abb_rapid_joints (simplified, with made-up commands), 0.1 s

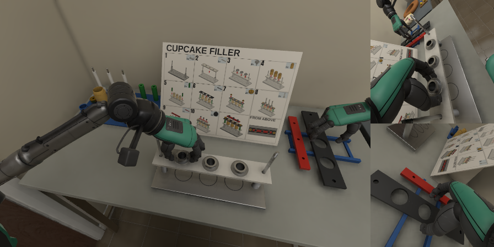R joints 77 48 -82 45 123 -81 -99, 549 -357 850, -1 0 -100, 2 100 0, 64, tips 15 7 125, 24 86 126, 6 86 125, -10 40 66, -22 39 59. L joints 31 48 -37 130 67 -74 -20, 364 76 911, 5 2 -100, -24 97 0, 38, tips 15 -19 124, 24 -72 125, 6 -72 125, -10 -43 56, -22 -41 51. Torso joints 268. Base. Head 11 43. Camera 124 15 1320, 65 14 -75, 19 -98 -2
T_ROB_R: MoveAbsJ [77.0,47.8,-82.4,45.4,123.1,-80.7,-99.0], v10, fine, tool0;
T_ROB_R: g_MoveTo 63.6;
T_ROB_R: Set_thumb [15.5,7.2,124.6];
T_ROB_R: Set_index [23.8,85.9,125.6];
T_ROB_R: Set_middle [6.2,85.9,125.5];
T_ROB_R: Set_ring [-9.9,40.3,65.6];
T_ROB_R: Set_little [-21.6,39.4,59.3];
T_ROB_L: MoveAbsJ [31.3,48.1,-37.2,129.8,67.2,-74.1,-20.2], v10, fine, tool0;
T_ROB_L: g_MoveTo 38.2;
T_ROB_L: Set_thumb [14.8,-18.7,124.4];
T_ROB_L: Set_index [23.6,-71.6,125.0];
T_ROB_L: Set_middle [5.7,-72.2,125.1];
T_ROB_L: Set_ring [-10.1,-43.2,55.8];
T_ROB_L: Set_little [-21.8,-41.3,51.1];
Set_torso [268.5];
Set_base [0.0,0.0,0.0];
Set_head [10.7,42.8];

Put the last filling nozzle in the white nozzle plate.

T_ROB_R: MoveAbsJ [77.0,47.7,-82.4,45.3,123.1,-80.8,-99.0], v10, fine, tool0;
T_ROB_R: g_MoveTo 63.7;
T_ROB_R: Set_thumb [15.5,7.3,124.6];
T_ROB_R: Set_index [23.8,86.0,125.6];
T_ROB_R: Set_middle [6.2,86.0,125.5];
T_ROB_R: Set_ring [-10.0,40.0,65.9];
T_ROB_R: Set_little [-21.5,38.8,59.2];
T_ROB_L: MoveAbsJ [31.4,48.0,-37.3,129.7,67.0,-74.1,-20.2], v10, fine, tool0;
T_ROB_L: g_MoveTo 40.3;
T_ROB_L: Set_thumb [14.8,-17.8,124.3];
T_ROB_L: Set_index [23.6,-73.6,125.0];
T_ROB_L: Set_middle [5.7,-74.2,125.1];
T_ROB_L: Set_ring [-10.3,-43.5,55.6];
T_ROB_L: Set_little [-21.0,-40.4,52.0];
Set_base [0.0,0.1,0.0];
